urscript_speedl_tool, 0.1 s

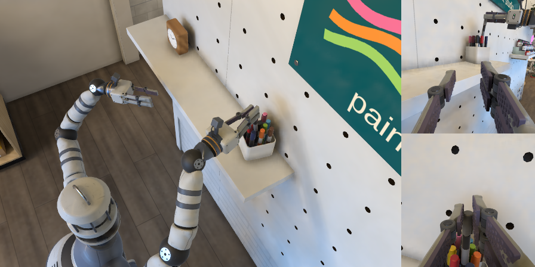R 146 861 697, 74 -11 66, 65 -13 -75, 12. L -190 1046 921, 93 -14 -35, -36 -4 -93, 36. Camera 2330, 0 81 58, 100 0 0

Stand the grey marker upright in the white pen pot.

speedl(in_tool([-0.114, 0.003, 0.026, 0.02, -0.25, 0.17]), a=5) # right
rq_move(238) # right
speedl(in_tool([0.000, 0.000, 0.000, 0.00, 0.00, 0.00]), a=5) # left
rq_move(178) # left
